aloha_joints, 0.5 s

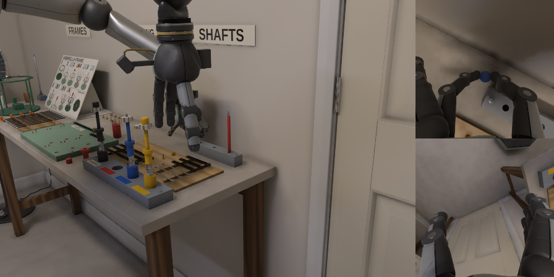R joints -39 133 22 112 -54 21 52, 484 -373 274, 0 0 -100, 0 100 0, 126, tips 0 -75 145, 23 74 147, 0 74 147, -23 74 147. L joints 79 13 -121 53 -60 -23 -88, 705 262 50, 36 41 -84, 72 -69 -3, 14, tips 0 18 144, 23 -97 134, 0 -14 146, -23 -97 134. Torso joints 834. Base. Camera 324 -989 465, 30 90 -32, 94 -33 -4
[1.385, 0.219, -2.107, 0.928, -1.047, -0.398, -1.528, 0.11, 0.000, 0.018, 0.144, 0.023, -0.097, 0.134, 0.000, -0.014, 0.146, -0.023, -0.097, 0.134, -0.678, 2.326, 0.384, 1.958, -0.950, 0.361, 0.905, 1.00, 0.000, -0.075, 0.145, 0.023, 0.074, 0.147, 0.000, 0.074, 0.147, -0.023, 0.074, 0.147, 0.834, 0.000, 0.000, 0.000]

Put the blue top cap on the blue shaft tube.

[1.602, 0.326, -2.062, 1.433, -1.270, -0.463, -1.325, 0.00, 0.000, 0.009, 0.142, 0.023, -0.089, 0.140, 0.000, 0.000, 0.141, -0.023, -0.083, 0.142, -0.685, 2.324, 0.383, 1.957, -0.945, 0.356, 0.905, 1.00, 0.000, -0.075, 0.145, 0.023, 0.074, 0.147, 0.000, 0.074, 0.147, -0.023, 0.074, 0.147, 0.837, 0.000, 0.000, 0.000]
